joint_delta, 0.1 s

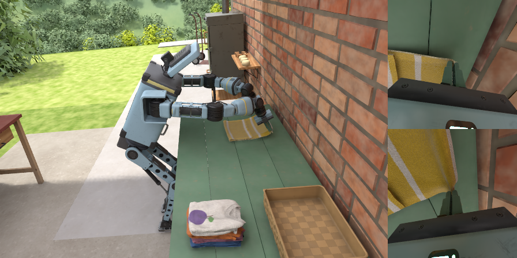R joints 114 14 -92 50 -109 64 -49, 755 -151 843, 44 -1 -90, 90 1 44, 2. L joints 113 12 -91 52 68 -66 -45, 746 123 843, 44 1 -90, 90 1 44, 4. Torso joints 368. Base. Camera 332 -1804 1717, -4 89 -45, 100 0 -9

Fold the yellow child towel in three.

R500501500501499500501498 L500501499501498500503496 B500500500
